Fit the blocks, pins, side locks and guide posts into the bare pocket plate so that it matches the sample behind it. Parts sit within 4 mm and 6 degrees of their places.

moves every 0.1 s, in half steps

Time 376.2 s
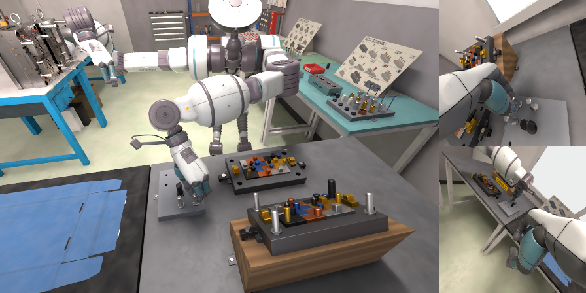C540 R388583450500600500556500417010t524537633i526580636m509554593e346592558 L479625344503600496427505569002t521458654i524425655m508446593e556568426

Lt500499500i501504500
Lt500494498i501506498m500500499
Lt501489496i501511496m500500496
Lt502484495i502514495
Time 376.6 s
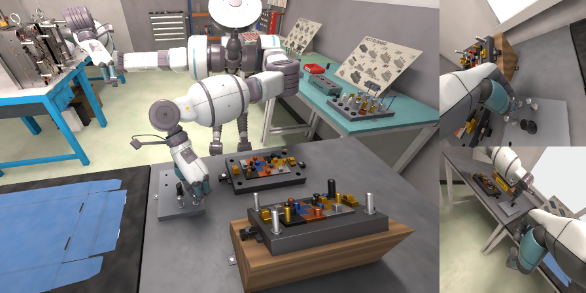C540 R388583450500600500556500417010t524537633i526580636m509554593e346592558 L479625344503600497427505569000t521456653i524427655m508446591e556568426

Lm500500496
Lm500500496
Li503514495m500500496
L500496500i502514495m500500496
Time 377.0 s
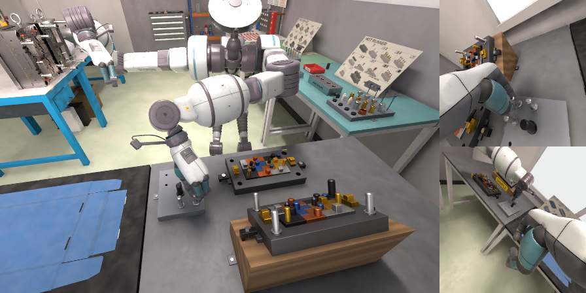C540 R388583450500600500556500417010t524537633i526580636m509554593e346592558 L479625344503600496427505569000t521455653i524427655m508445587e556568426

L500490500
L500480500m500500496
L501474502e501478504
L501472502m500500496e504478505
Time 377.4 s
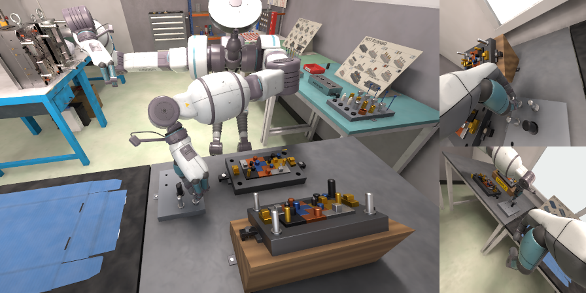C540 R388583450500600500556500417010t524537633i526580636m509554593e346593557 L479622344503600496427505569000t521456653i524427655m509445582e556565426

L500472500
L499476498m500499498
L500488500
L500496500
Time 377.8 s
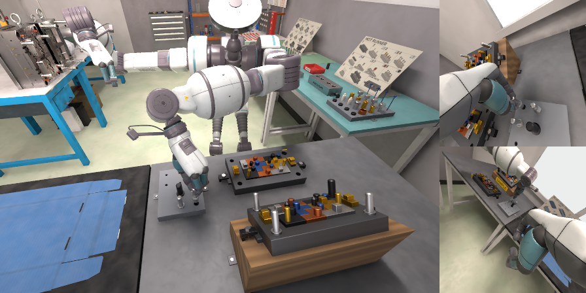C540 R388582450500600500556500417010t524537633i526580636m509554593e346593557 L479618344503600496427505569000t521456653i524427655m509445579e555563427

L500498500
hold
hold
Lm499502502
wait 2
Lm500502501
Lm500502501
Lm500502501
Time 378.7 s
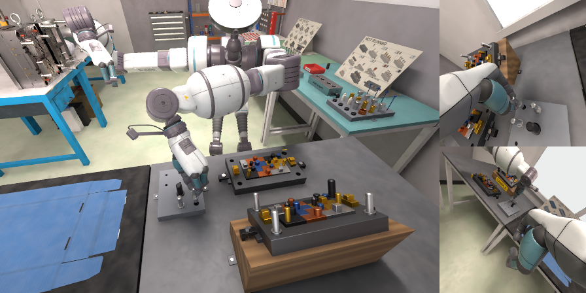C540 R388583450500600500556500417010t524537633i526580636m509554593e346593557 L479617344503600496427505569000t521456653i524427655m508448582e555563427

hold
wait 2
L513492506500504500500
L528484514500508500500
L547476522501512502500
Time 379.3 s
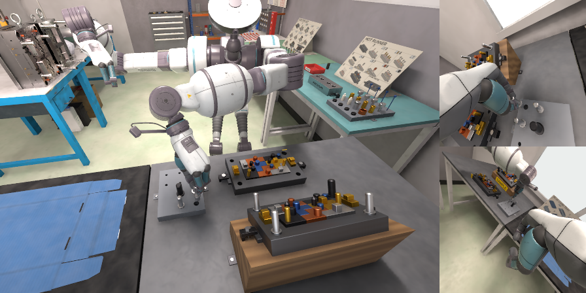C540 R388583450500600500556500417010t524537633i526580636m509554593e346593557 L482616345503600496429505571000t521456653i524427655m508449582e560562426

L558476529501516502500e589476500
L570480533500518500500e608476506
L577486540500520500500e615482510
L582498542502522499500e621494514
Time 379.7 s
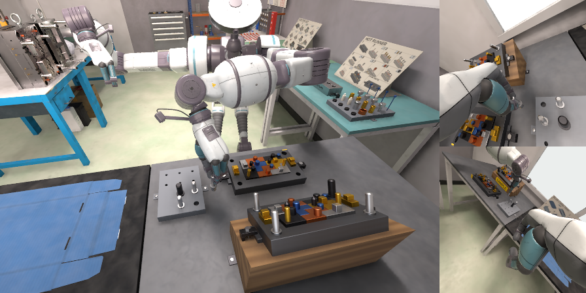C540 R388583450500600500556500417010t524537633i526580636m509554593e346593557 L496612352502600495439505579000t521456653i524427655m508449582e582558427

L581508540502522499500e614496519
L575518536502520499500
L563520532502516499500
L546522525502512499500
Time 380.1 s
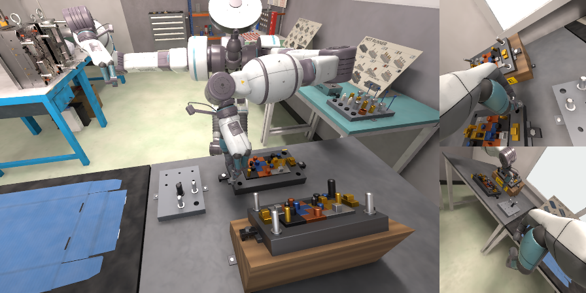C540 R388582450500600500556500417010t524537633i526580636m509554593e346593557 L511615360502600495451505587000t521456653i524427655m508449582e603558431

L530516515500508500500
L518510509500506500500
L509506503502502499500
L503502501
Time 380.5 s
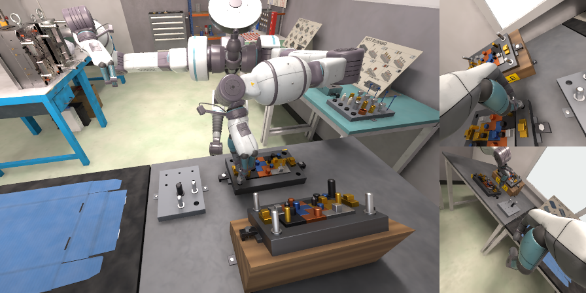C540 R388582450500600500556500417010t524537633i526580636m509554593e346593557 L516618362502600495455505589000t521456653i524427655m508449582e610560433

hold
hold
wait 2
L500502500
L500502500503500501500
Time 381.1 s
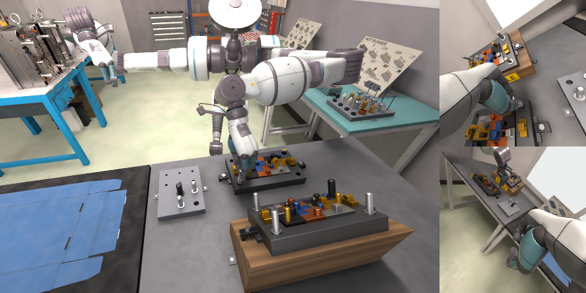C540 R388582450500600500556500417010t524537633i526580636m509554593e346593557 L516618362502600495455505589000t521456653i524427655m508449582e610560433

L500504500
L500506500
L500508500
L500508500e498494501
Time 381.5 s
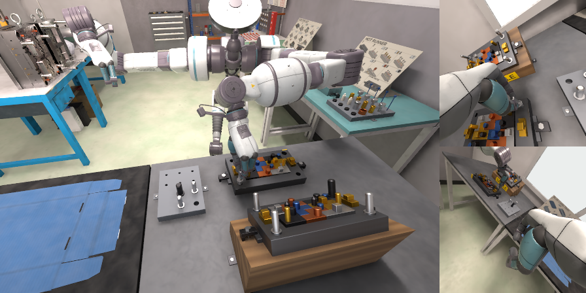C540 R388583450500600500556500417010t524537633i526580636m509554593e346593557 L516619362502600497455504589000t521456653i524427655m508449582e610561432

L500510500e498494501
L500510500e500500500
L501510502e501512497
L500508500e502508499
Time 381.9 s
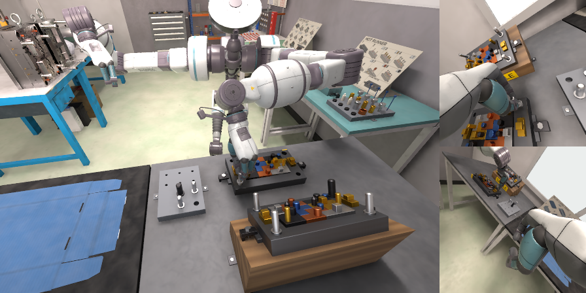C540 R388583450500600500556500417010t524537633i526580636m509554593e346593557 L516622362502600497455504589000t521456653i524427655m508449582e610561432

L500510500
L500508500
hold
L500502500
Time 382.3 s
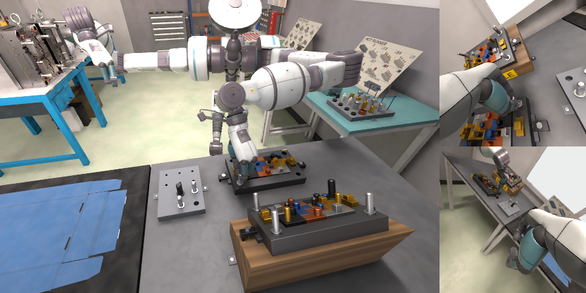C540 R388582450500600500556500417010t524537633i526580636m509554593e346593557 L516623362502600497455504589000t521456653i524427655m508449582e610562432

hold
hold
hold
Lt502489497i502510497m500501501
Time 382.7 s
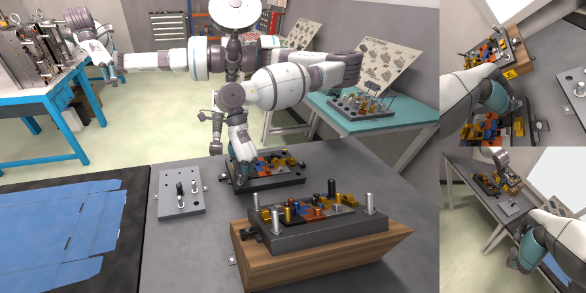C540 R388583450500600500556500417010t524537633i526580636m509554593e346593557 L516624362502600497455504589000t521456653i524427655m508449582e610562432

Lt501496499i501504499
Lt500501500i500499500m500499500
Lm500499499
Lt500501500
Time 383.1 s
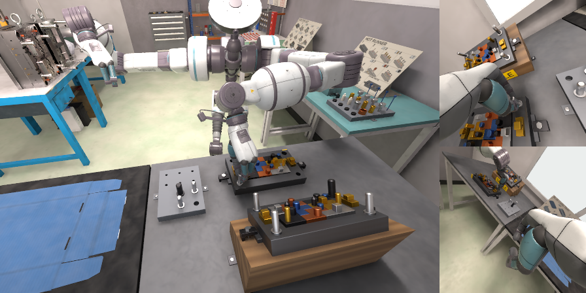C540 R388583450500600500556500417010t524537633i526580636m509554593e346593557 L516623362502600497455504589000t521458654i524425655m508448582e610562432

Lt500501500i500499500
Lt500503500i499497500
Lt500507499i499494499m500500503
Lt500505500i499495500m501501504
Li500498500m501498506
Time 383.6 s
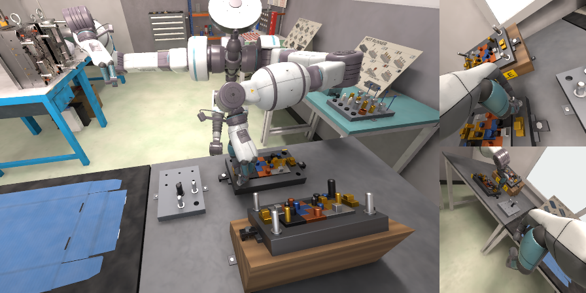C540 R388583450500600500556500417010t524537633i526580636m509554593e346593557 L516623362502600497455504589008t521463653i523420655m508449584e610562432

L500498500m500499504
L498490501m500499504
L498480501m500500503
L494472500
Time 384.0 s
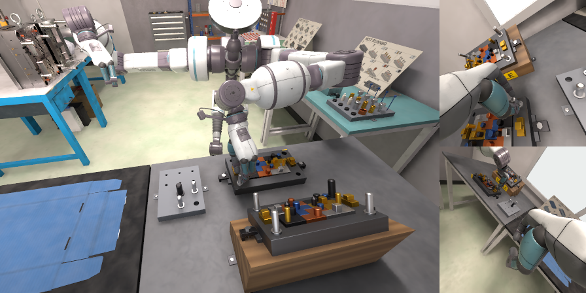C540 R388583450500600500556500417010t524537633i526580636m509554593e346593557 L516621362502600496455504589009t521464654i523420655m509448590e610561432

L487468498500502500500m500499502
L471468495500504500500m500499502e480480498
L455470492500506500500m500499502e464480493
L435476488498508501500m500499502e445486487
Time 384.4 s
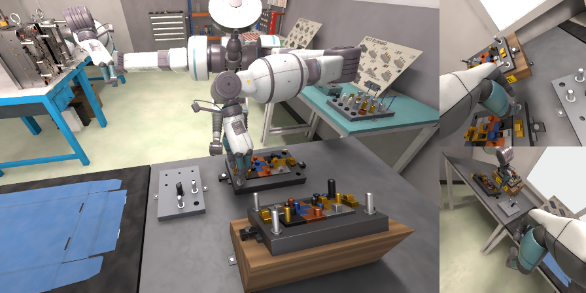C540 R388582450500600500556500417010t524537633i526580636m509554593e346592557 L510615361502600496457504590010t521464654i523420655m509447592e605558432

L420486487498510501500e435496484
L408500484500512500500e427502482
L406510483500514500500e420506482
L411516486498512501500e428510486
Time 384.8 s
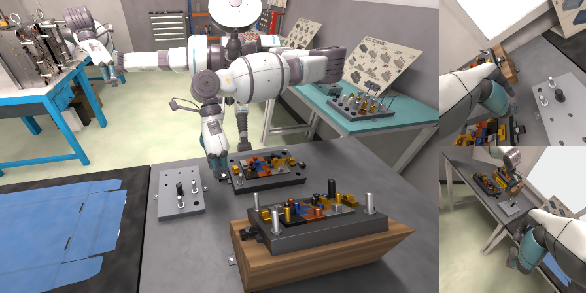C540 R388582450500600500556500417010t524537633i526580636m509554593e346592558 L492614358501600497465504594010t521464654i523420655m509446593e590558428

L422522488498510501500e439518489
L440518491498508501500e453514492
L460514492499506503500e468508494
L477510495
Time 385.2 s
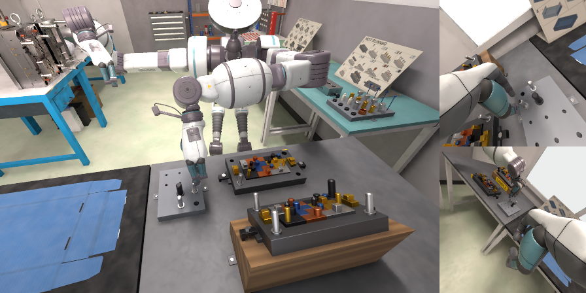C540 R388583450500600500556500417010t524537633i526580636m509554593e346593557 L479617356501600496471504595010t521464654i523420655m509446593e579560426

L489504497498502501500
hold
hold
hold
hold
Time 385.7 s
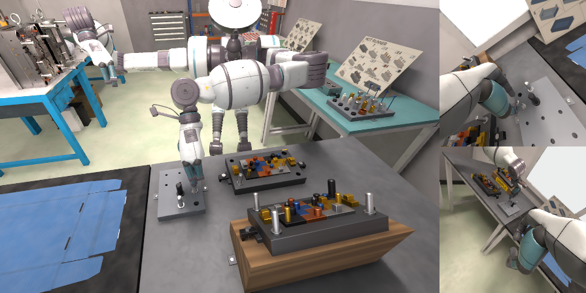C540 R388583450500600500556500417010t524537633i526580636m509554593e346593557 L477618355501600495471505596010t521464654i523420655m509446593e577561426

hold
L500518500
L500534500
L502538499
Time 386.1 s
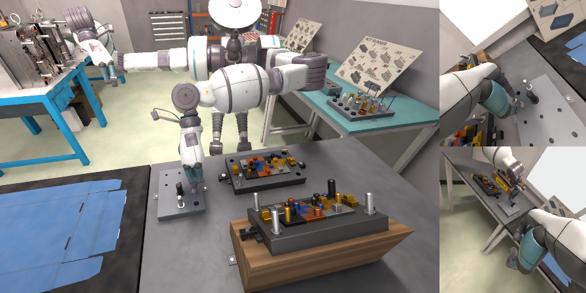C540 R388583450500600500556500417010t524537633i526580636m509554593e346593557 L477622355501600495471505596010t521464654i523420655m509446593e577563426

L502526499
L501516502
L501508502
L500504500
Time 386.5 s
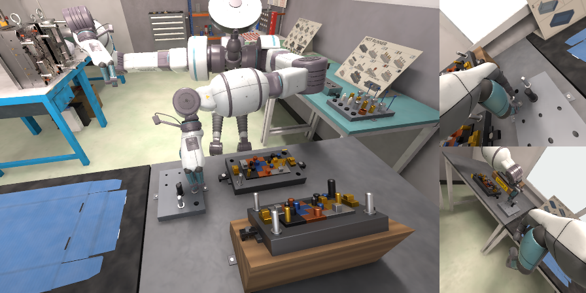C540 R388582450500600500556500417010t524537633i526580636m509554593e346593557 L477625355501600495471505596010t521464654i523420655m509446593e578565425

hold
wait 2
Lt501497500i500502500
Lt500493500i500505500
hold
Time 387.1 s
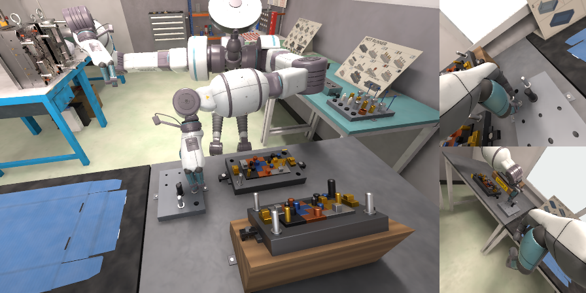C540 R388582450500600500556500417010t524537633i526580636m509554593e346593557 L477626355501600495471505596008t521462654i524421655m509446593e578565425

Lt500494500i500505500
Lt500494500i500505500
Lt500497499i500502499
Lt501492497i501507497m500500497
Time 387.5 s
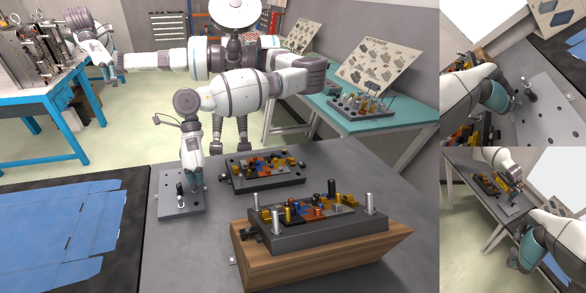C540 R388582450500600500556500417010t524537633i526580636m509554593e346593557 L477625355501600495471505596000t521456654i524426656m509446593e578565425

L500502500t502488495i502512495m500501496
Lt502486495i502514495
Li502513496m500500496
Lm500500496
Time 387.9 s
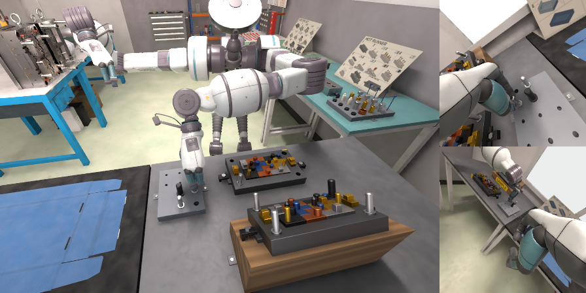C540 R388583450500600500556500417010t524537633i526580636m509554593e346593557 L477626355501600495471505596000t521455653i524427654m509447589e578565425

L500494500m500500496
L500490500m500500496
L500482500
L500474500m500500496e501482504
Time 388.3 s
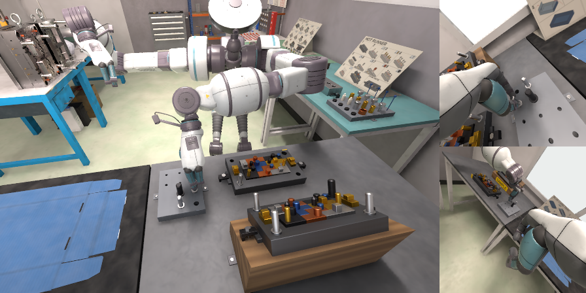C540 R388583450500600500556500417010t524537633i526580636m509554593e346593557 L477624355501600495471505596000t521455653i524427654m509446584e578565425

L500470500e501482504
L500470500m500499497e501482504
L500480500
L500486500
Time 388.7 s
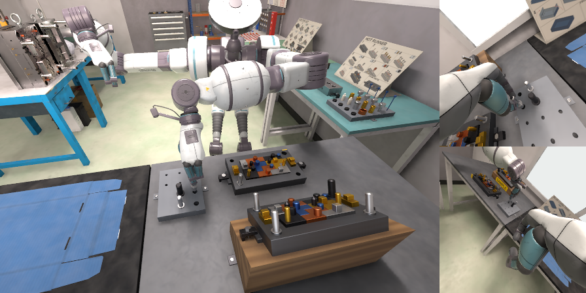C540 R388583450500600500556500417010t524537633i526580636m509554593e346593557 L477618355501600495471505596000t521455653i524427654m509445580e578561426

L500494500m500499498
hold
hold
hold
Lm499501502
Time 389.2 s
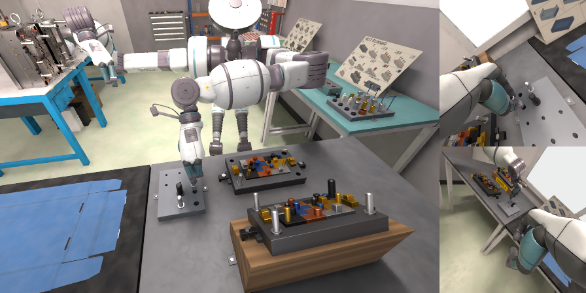C540 R388583450500600500556500417010t524537633i526580636m509554593e346593557 L477618355501600495471505596000t521455653i524427654m509445578e578561426

hold
Lm499501502
Lm500502501
Lm500502501
Lm500502501
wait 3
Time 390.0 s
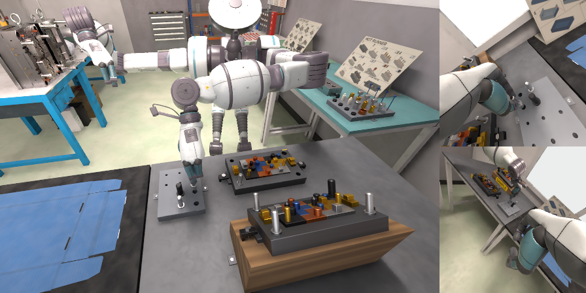C540 R388583450500600500556500417010t524537633i526580636m509554593e346593557 L477618355501600495471505596000t521455653i524427654m508448582e578561426

L513490515
L527482529
L542476543
L552478554e563480513
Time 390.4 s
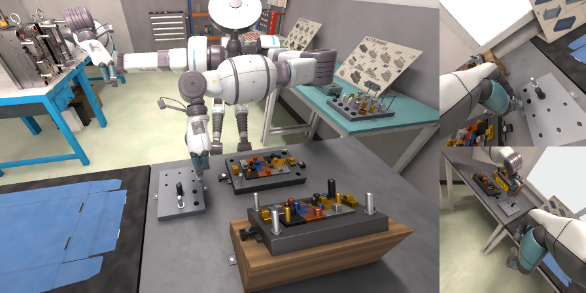C540 R388583450500600500556500417010t524537633i526580636m509554593e346593557 L483614362501600495471505596000t521455653i524427654m508448582e584559427

L562482566500500500500e575478517
L569488574e583482521
L574500576499500498500e585492522
L572510575e579498522
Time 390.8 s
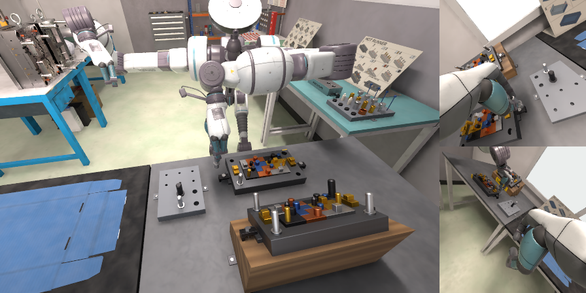C540 R388582450500600500556500417010t524537633i526580636m509554593e346593557 L498613377500600493472507596000t521455653i524427654m508448582e601556431

L565518569e570504521
L556522561e561506520
L543522547e547506516
L532516532
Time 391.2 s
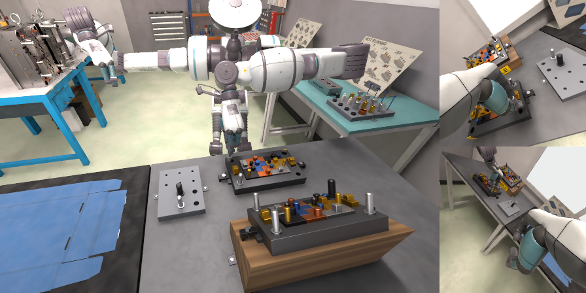C540 R388582450500600500556500417010t524537633i526580636m509554593e346593557 L509617389500600493472507596000t521455653i524427654m508448582e614557435

L519512519
L509506509
hold
hold
hold
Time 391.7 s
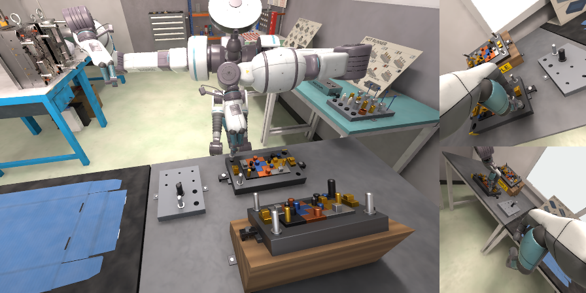C540 R388583450500600500556500417010t524537633i526580636m509554593e346593557 L511618390501600494471506596000t521455653i524427654m508448582e617557436

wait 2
L498502501
L498506501
L500506500
L500506500
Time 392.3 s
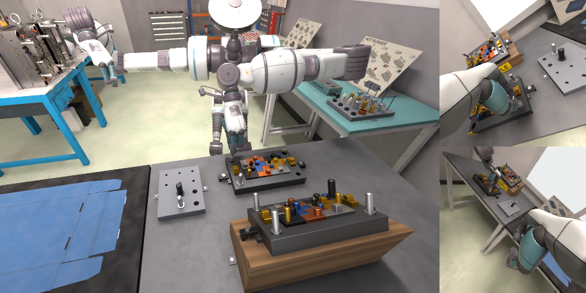C540 R388583450500600500556500417010t524537633i526580636m509554593e346593557 L510619390501600494471506596000t521455653i524427654m508448582e617558436

L500506500
L501510502
L501510502
L500510500
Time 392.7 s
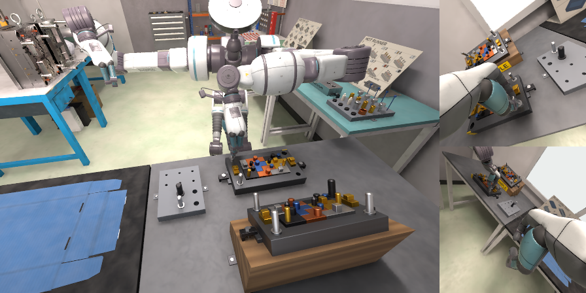C540 R388583450500600500556500417010t524537633i526580636m509554593e346593557 L510621391501600494471506596000t521455653i524427654m508448582e617559436

L500508500
L500508500
L500508500
L500510500
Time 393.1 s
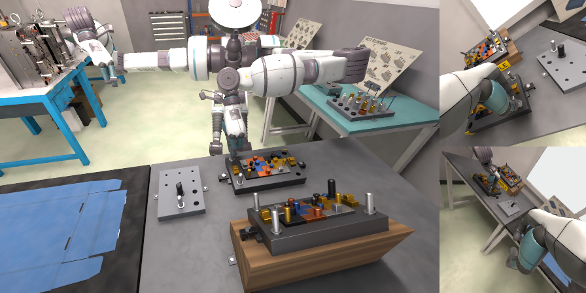C540 R388583450500600500556500417010t524537633i526580636m509554593e346593557 L510623391501600494471506596000t521455653i524427654m508448582e617560435

hold
hold
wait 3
Lt501493498i501506498m500501501
Lt500501500i500501500m500500501
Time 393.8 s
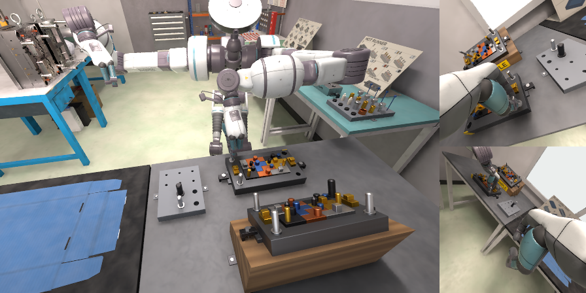C540 R388583450500600500556500417010t524537633i526580636m509554593e346593557 L510624391501600494472506596000t521455653i524426654m508448582e617561435

Li500499500m500499500
Lm500499499
Lt501500500i500499500
Lt500501500i500499500
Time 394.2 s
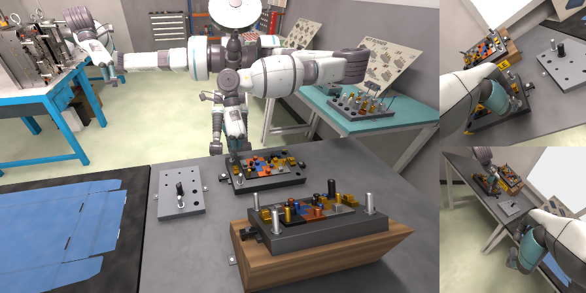C540 R388583450500600500556500417010t524537633i526580636m509554593e346593557 L510624391501600494472506596001t521457653i524425655m508448582e617561435

Lt500504500i499496500
hold
Lm500500501
Lt501503500m500500506
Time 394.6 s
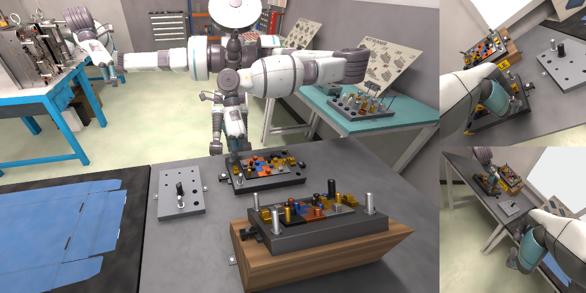C540 R388583450500600500556500417010t524537633i526580636m509554593e346593557 L510624391501600494471506596006t520461653i523421655m508448582e617561435

L497492499m500500505
L494478496m501501505e494482502
L488466489500504500500m500498505
L479458482500508500500m500498505
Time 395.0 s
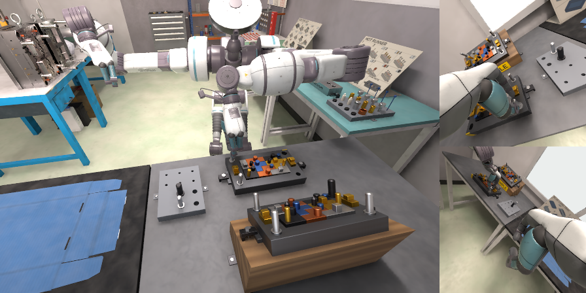C540 R388583450500600500556500417010t524537633i526580636m509554593e346593557 L509620390501600494472506596008t521463653i523420655m509448588e616558435

L465460470500512500500m500498504
L450468458500516500500e463486489
L438478447500522500500m500499502e458490487
L429486439498526501500e454502484
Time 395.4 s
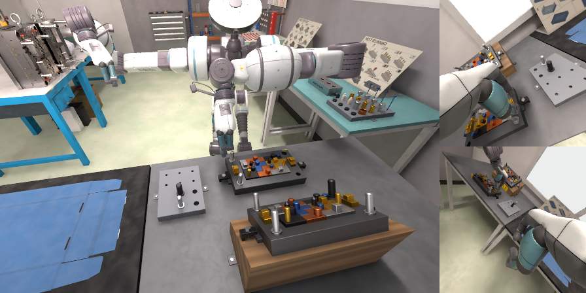C540 R388582450500600500556500417010t524537633i526580636m509554593e346593557 L499613381501600495484505599009t521463653i523420655m509446592e609555433

L423496435499526503500e445510480
L420500430501528502500
L420504430501528502500
L421508434499528503500
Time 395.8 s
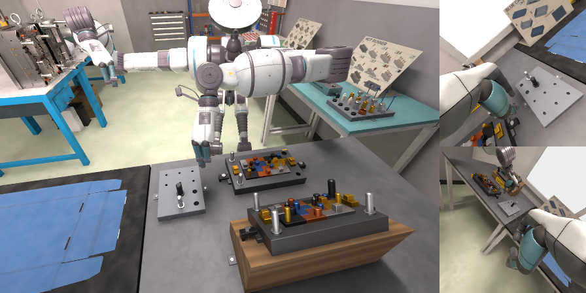C540 R388583450500600500556500417010t524537633i526580636m509554593e346593557 L483612367500600496503504600010t521463653i523420655m509445593e596558429

L427514438499526503500e444522485
L435520446499522503500e445522487
L449522454499518503500e456524489
L461522467498514501500e466520492
